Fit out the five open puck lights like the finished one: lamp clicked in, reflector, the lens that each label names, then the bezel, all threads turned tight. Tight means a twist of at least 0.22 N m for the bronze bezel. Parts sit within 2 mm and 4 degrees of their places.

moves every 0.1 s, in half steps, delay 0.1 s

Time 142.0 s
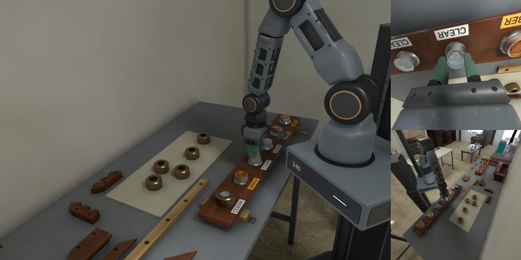C526 R548645495500600500449500414035e568515478

R500512500
R500508500
R500504500500500500512
hold
hold
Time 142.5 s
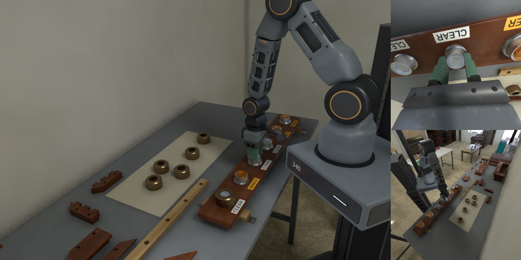C526 R548648495500600500449500414035e566517480

hold
hold
hold
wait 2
R487484497500498500500
R469468494500494500523
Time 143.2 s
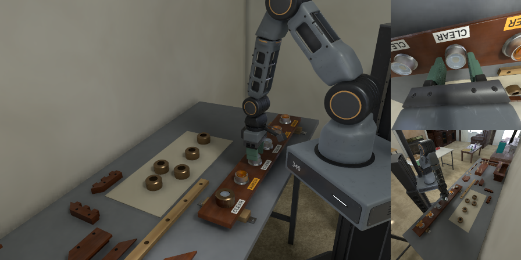C526 R548647495500600499449500414047e566517480

R438470488500478500500
R409482484500462500500
R388492482500448500500
R382498480499440502500
R380500479499436502500
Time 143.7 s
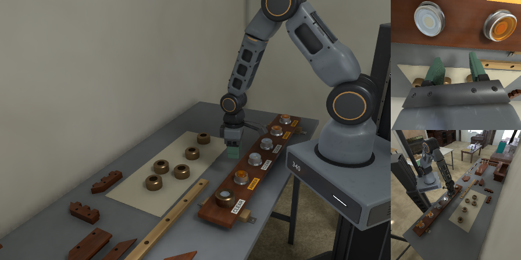C526 R526641491500600500478500402057e561516472

R380500479500436503500
R379500481502436501500
R379502481500436500500
R377502479499436502500
R380502479499438502500
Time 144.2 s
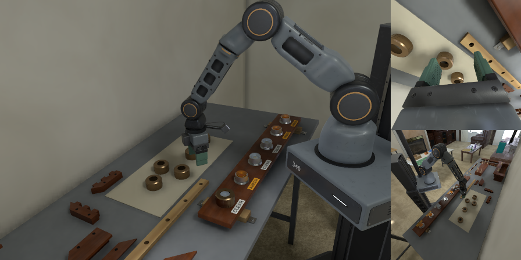C526 R493641486500600500538500407070e546526467

R380502479502438501500
R382506480502438501500
R393514482499450502500
R411522485499464502500
R440528492500480503500
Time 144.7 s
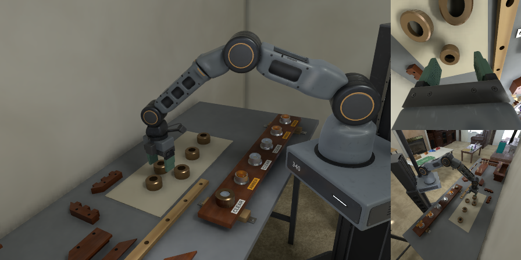C526 R463643480500600499579499439070e533546463

R468532496502492501500
R487520500
hold
R500500503
hold
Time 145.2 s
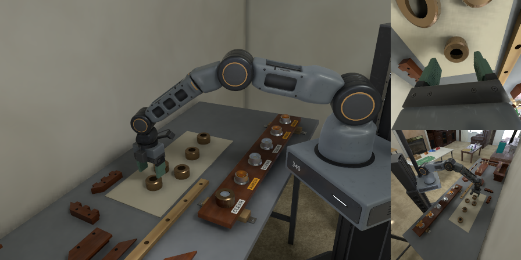C526 R456648479500600500583500445070e528557462

hold
hold
R500518500
R500536497
R501544498498500499500
R500540500
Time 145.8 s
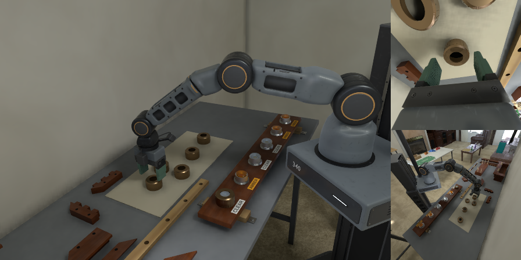C526 R456652479500600500583500444070e528560462

R500530500
R500520500499500502482
R500510500
hold
R500502500
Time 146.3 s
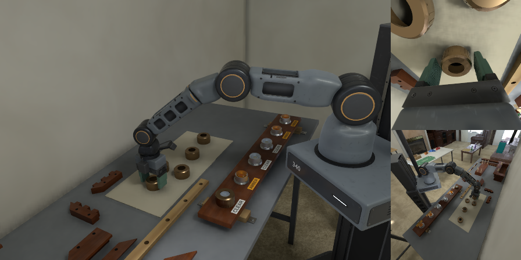C526 R456659479499600499583500444070e527566463

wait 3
R500500500500500500493
R500500500500500500504
hold
hold
R501474498500498500500
R506444499500492500500
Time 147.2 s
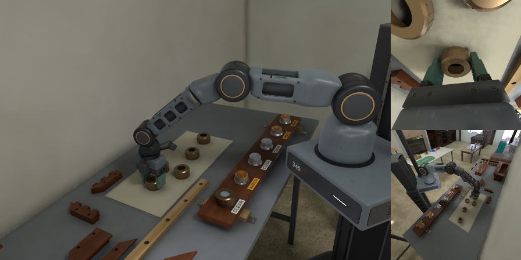C526 R456659479499600499583500444057e527566463

R525420497502474501500
R550414493501454498500
R581428489501438498500
R609452485500428500500
R623476483500426500500
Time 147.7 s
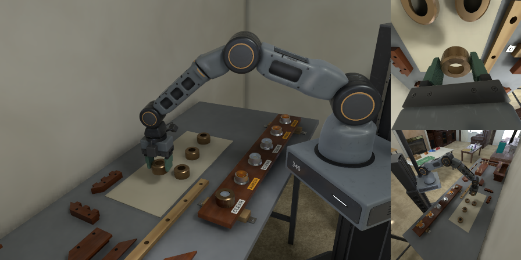C526 R467641477499600500596501473057e534542462

R627492481500424497500
R627500481500424497500
R627500481500424500500
R629498483500424500500
R626498483501428498500
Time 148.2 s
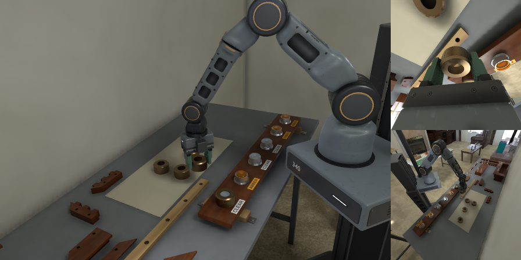C526 R501638473499600499591501542057e550521460

R616502483501438498500
R601504484500452497500
R574508489498472499500
R548510494500488500500
R524508498
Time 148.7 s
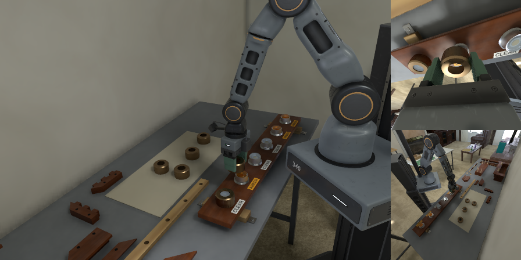C526 R529639469499600499559501580057e561512459

hold
hold
hold
R498514499
R498528499
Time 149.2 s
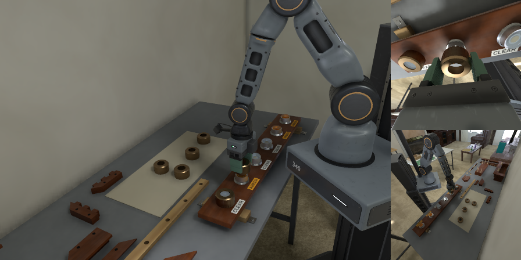C526 R532641468499600500558501581057e561512459

R500532500
R500528500
R500524500
R500518500
R500514500
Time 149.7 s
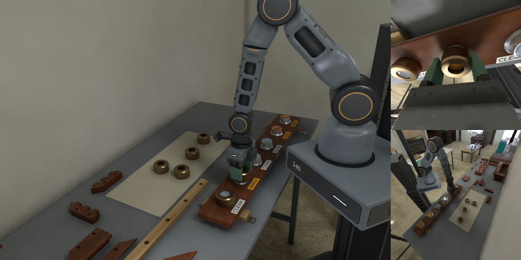C526 R532648468500600500558500581057e554517461

R500508500
R500504500
hold
hold
R500504500498548499500
R500504500498598499500
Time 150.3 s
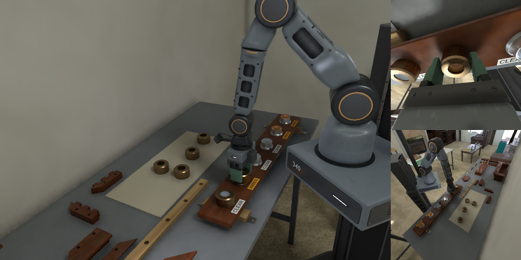C526 R532649468499600500558501581057e553518462

R500504500498618499500
R498504499498618499500
R498504499500620500500
R498504499500620500500
R498504499498620499500
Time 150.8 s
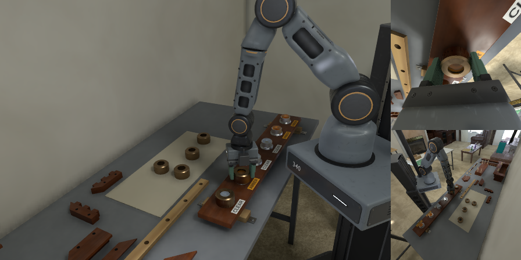C526 R532650468500600500600500494057e553518462

R498504499498618499500
R498504499498618499500
R498504499498620499500
R497504500498620499500
R497504500498620499500
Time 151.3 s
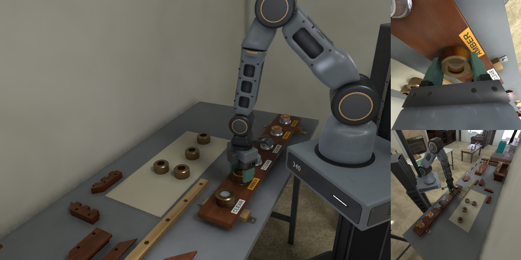C526 R533650468499600500540500408057e553518462

R497504500498620499500
R497504500498620499500
R497504500498618499500
R497504500498618499500
R497504500500620500500
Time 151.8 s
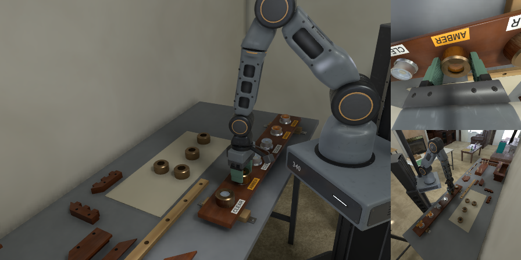C526 R533650468500600500436500423057e553518462

R497504500500620500500
R499504502500620500500
R499504502500620500500
R499504502500620500500
R499504502500618500500
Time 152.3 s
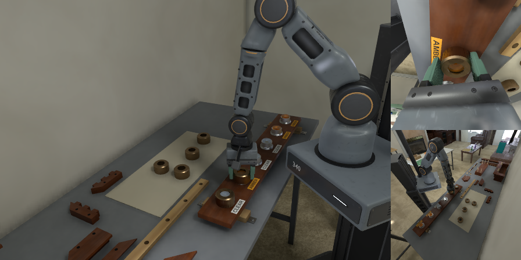C526 R532650468500600500402500522057e553518462

R499504502500620500500
R499504502498620499500
R499504502498618499500
R500504500500612500510
R500504500500574500508
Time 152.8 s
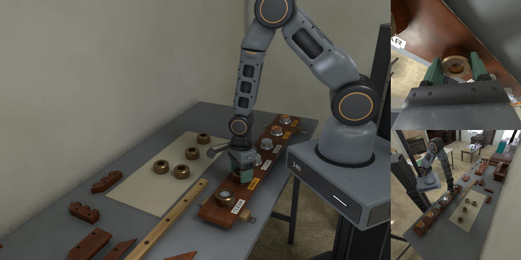C526 R532650468500600499475500597057e553519462

R500504500498532499500
R500504500498510499500
hold
hold
R500498500
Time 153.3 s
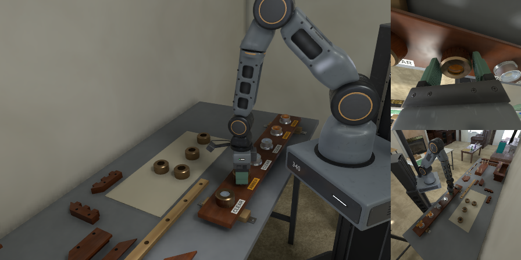C526 R532651468500600499510501600065e552519462

hold
hold
hold
R500500500502450501500
R500500500502400501500
R500500500500382500500
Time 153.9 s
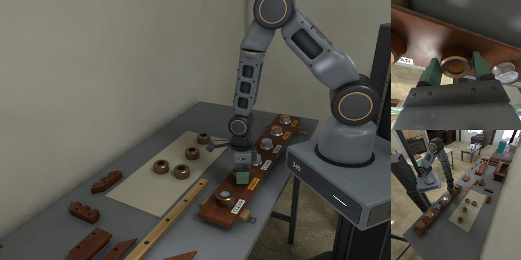C526 R532650468500600499495501600065e552519462

R500500500500382500500
R500500500500380500500
R500500500500380500500
R500500500500380500500
R500500500500380500500
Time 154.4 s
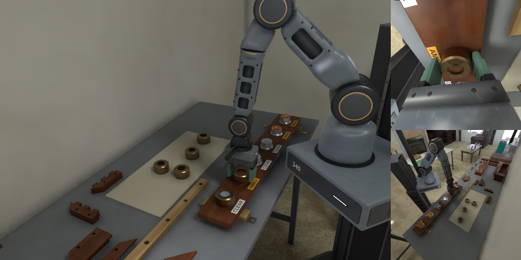C526 R532650468500600500408500540065e552519462

R500500500500380500500
R500500500500380500500
R500500500500380500500
R500500500500382500500
R500500500500382500500
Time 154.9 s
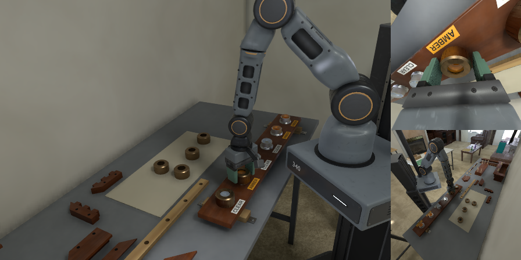C526 R532650468500600500424500435065e552519462

R500500500500380500500
R500500500500380500500
R500500500500380500500
R500500500500380500500
R500500500500380500500
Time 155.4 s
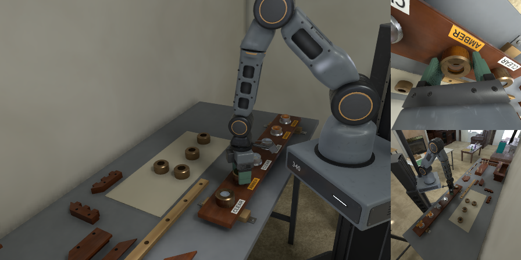C526 R532650468500600500525500403065e552519462

R500500500500380500500
R500500500500380500500
R500500500500380500500
R500500500500388500488
R500500500500428500500
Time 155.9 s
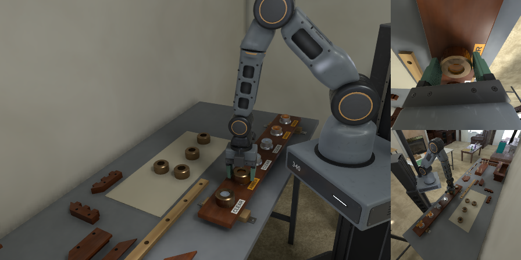C526 R532650468500600500598500481065e552519462

R500500500500478500500
R500500500500542500500
R500500500500592500500
R499500502500614500500
R499500502500620500500
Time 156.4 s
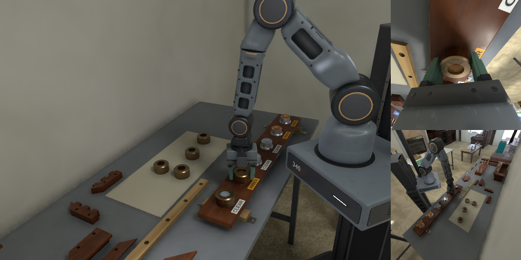C526 R532650468500600500598500479057e552519462

R499500502500620500494
R500500500500620500500
R500500500500620500500
R500500500500620500500
R500500500500620500500
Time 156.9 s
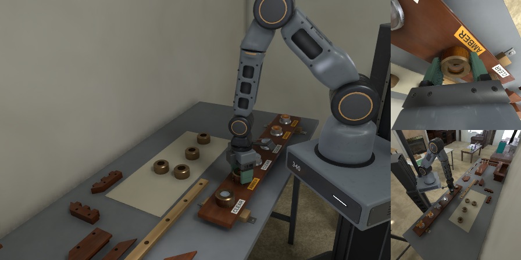C526 R532650468500600500524500403057e552519462

R500500500500620500500
R500500500500620500500
R500500500500620500500
R500500500500620500500
R500500500500620500500
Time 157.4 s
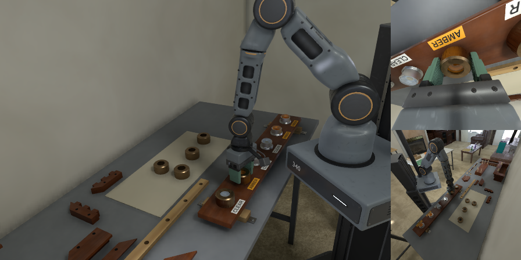C526 R532650468500600500423500436057e552519462

R500500500500620500500
R500500500500620500500
R500500500500620500500
R498500499498620499500
R498500499498620499500
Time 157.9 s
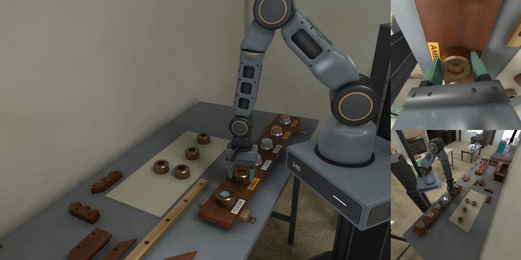C526 R532651468500600500409500542057e552519462

R498500499500620500500
R498500499500620500500
R498500499500612500510
R498500499500574500508
R498500499500532500500
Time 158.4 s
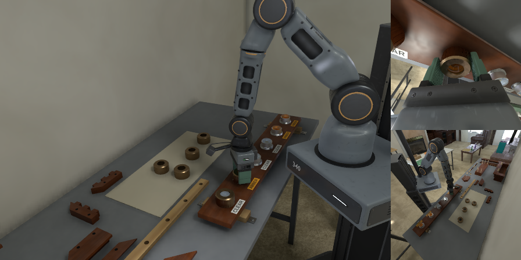C526 R532651468500600500495500600057e552519462

hold
R500500500
hold
hold
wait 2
R499500502500450500500
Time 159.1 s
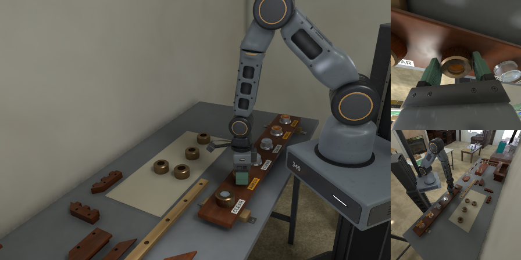C526 R532651468500600500509500600065e552519462

R499498502500402500500
R502498501500382500500
R502500501500380500500
R500500500500380500500
R498500499500380500500
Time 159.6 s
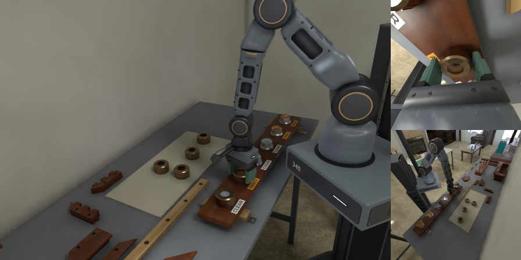C526 R532651469500600500427500568065e552519462

R500500500500380500500
R500500500500382500500
R500500500500382500500
R500500500500380500500
R500500500500380500500
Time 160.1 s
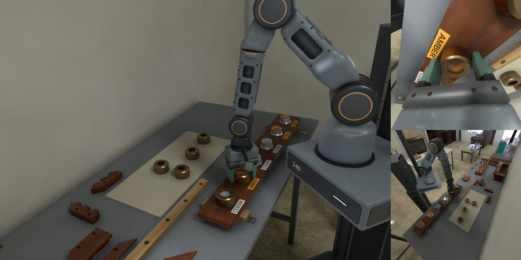C526 R532650468500600500407500464065e552519462

R500500500500380500500
R500500500500380500500
R500500500500380500500
R500500500500380500500
R500500500500380500500
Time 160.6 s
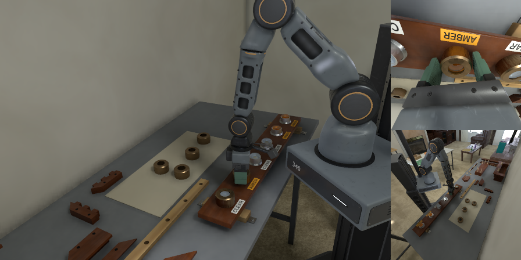C526 R532651468500600499492499400065e552519462

R500500500500380500500
R500500500500380500500
R500500500500380500500
R500500500500380500500
R500500500500380500500
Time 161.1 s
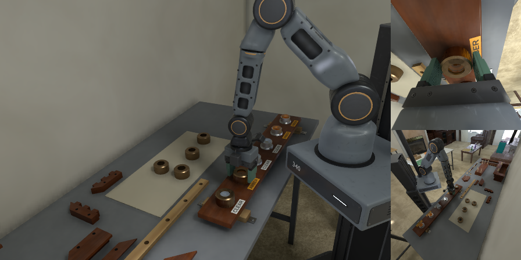C526 R532651468500600499586500449065e552519462

R500500500499388502488
R500500500499426502500
R500500500502478501500
R500500500500542500500
R500500500500592500500
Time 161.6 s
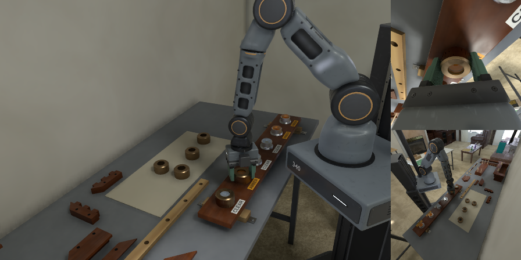C526 R532651469500600500600500508057e552519462

R500500500500614500500
R500500500500618500495
R498500499500620500500
R498500499500620500500
R497500500498620499500
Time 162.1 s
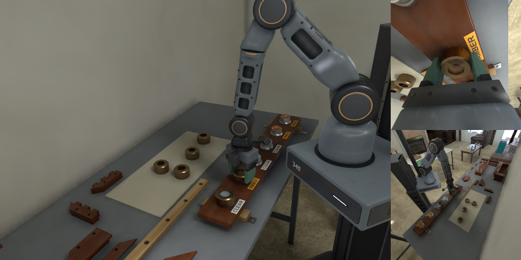C526 R533651468500600500555500417057e552519462

R497500500498620499500
R497500500498618499500
R497500500498618499500
R497500500500620500500
R499500502500620500500
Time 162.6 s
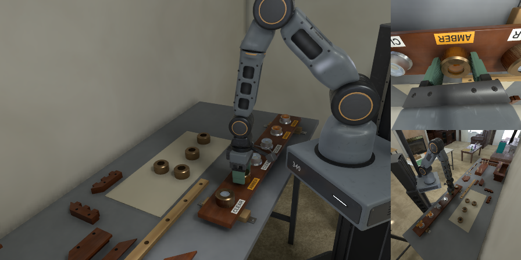C526 R533651468500600500450500413057e552519462

R499500502500620500500
R499500502500620500500
R499500502500618500500
R499500502500618500500
R499500502500620500500
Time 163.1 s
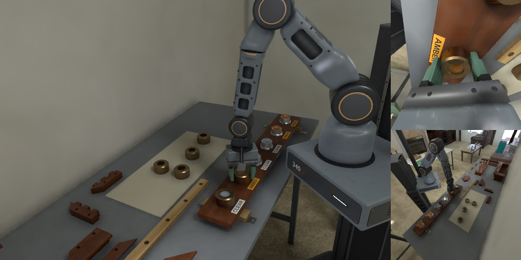C526 R532651468500600500400500507057e552519462

R499500502500620500500
R500500503500618500500
R500500503500618500500
R500500503500620500500
R502500501500612500510
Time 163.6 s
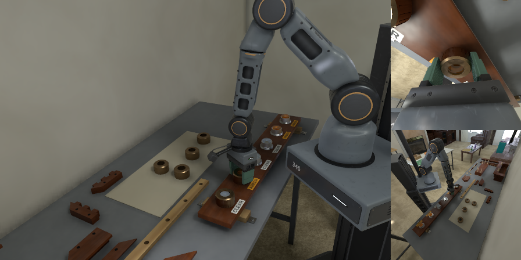C526 R532651468500600500462500592057e552519462

R502500501500574500508
R502500501500532500500
hold
hold
hold
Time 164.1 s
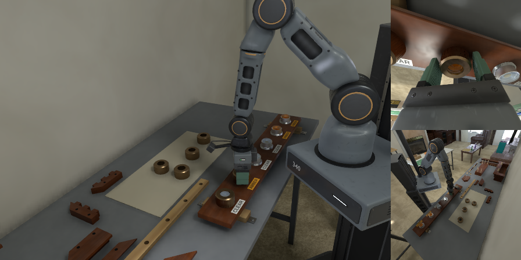C526 R532651469500600500507500600065e552519462

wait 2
R498500499500450500500
R498498499500400500500
R500498500500382500500
R500500500500380500500
R500500500500380500500
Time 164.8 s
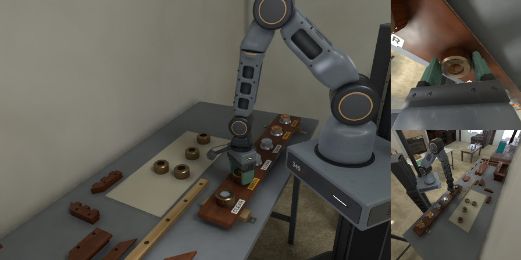C526 R532651468500600500450500587065e552519462

R500500500500380500500
R500500500500380500500
R500500500500380500500
R500500500500380500500
R500500500500380500500
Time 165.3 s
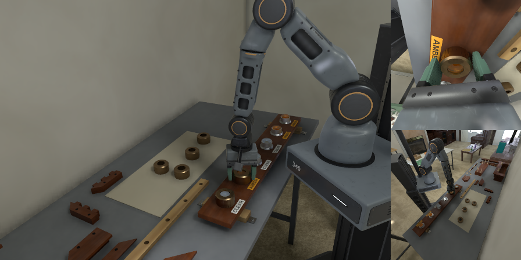C526 R532651468500600500400500493065e552519462

R500500500500380500500
R500500500500380500500
R500500500500380500500
R500500500500382500500
R500500500500382500500
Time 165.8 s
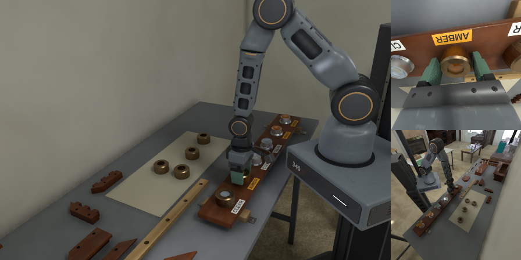C526 R532651468500600500463500407065e552519462

R500500500500380500500
R500500500500380500500
R500500500500380500500
R500500500500380500500
R500500500500388500488
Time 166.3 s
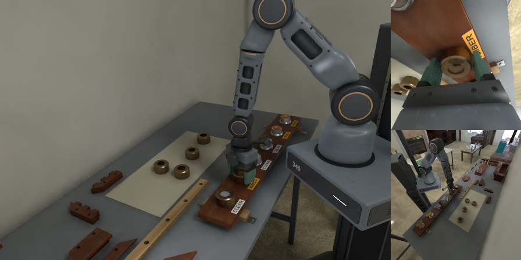C526 R532651468500600500567500426065e552519462

R500500500500426500500
R500500500500476500500
R500500500500540500500
R500500500500592500500
R499500502500614500500
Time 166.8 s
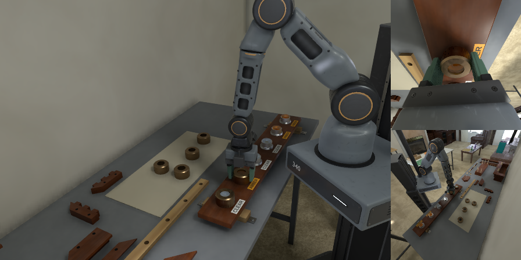C526 R532651468500600500592500460058e552519462

R499500502500618500500
R499500502500618500494
R499500502500618500500
R500500500500618500500
R500500500500618500500
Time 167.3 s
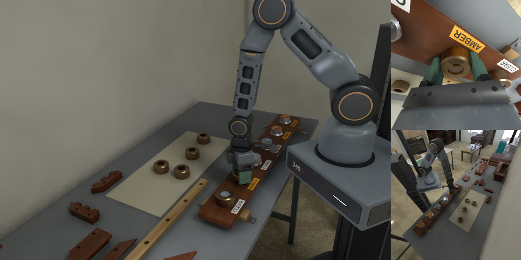C526 R532651468500600499507499400057e552519462

R500500500500618500500
R500500500500620500500
R500500500498618499500
R500500500498618499500
R500500500500618500500
